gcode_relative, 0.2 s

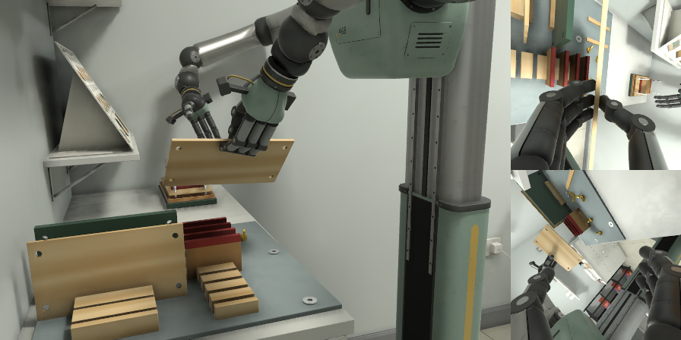R 426 -332 1089, -2 83 -56, -52 -48 -71, 117, tips 0 -68 145, 23 66 147, 0 67 147, -23 66 147. L 442 114 1116, 35 -55 -75, 2 -80 60, 0, tips 0 10 144, 23 -8 146, 0 -7 146, -23 -7 146. Base. Camera 640 908 1236, -28 -94 -21, -96 29 -3

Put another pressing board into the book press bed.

T1 G91 G1 X-3.7 Y25.1 Z6.6 A6.8 B-6.3 C3.2 S117.3
T2 G91 G1 X-8.7 Y-34.2 Z-8.4 A-10.8 B-0.2 C0.1 S0.0
